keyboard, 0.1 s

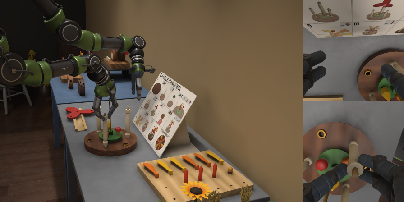R -173 516 1331, 0 100 -2, -82 -1 -57, 13, tips 0 -15 145, 12 15 147, -12 14 146. L -51 498 1581, 0 100 -3, 20 -3 -98, 75, tips 0 47 145, 12 -46 147, -12 -45 147. Base. Camera 685, 1 32 95, 100 -3 0

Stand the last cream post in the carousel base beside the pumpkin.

R> a1 x13
